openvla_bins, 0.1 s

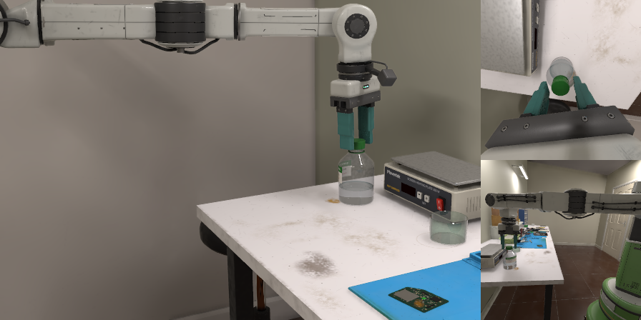R 228 -39 1303, 7 96 26, -74 23 -64, 48. Camera 441, -4 -96 -26

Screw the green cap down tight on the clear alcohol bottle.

128 128 128 128 128 128 77
